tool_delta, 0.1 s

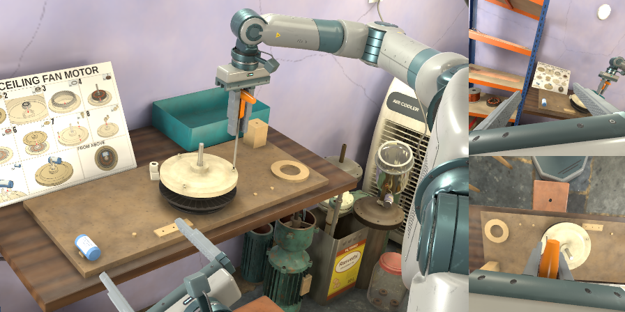R 78 699 1405, 0 100 0, -82 0 -58, 23. L -74 613 774, -54 8 84, 74 -43 51, 128. Base. Camera 920, 5 48 87, 100 -10 0

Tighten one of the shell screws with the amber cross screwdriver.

R501499508500499536487 L500500500500500500500
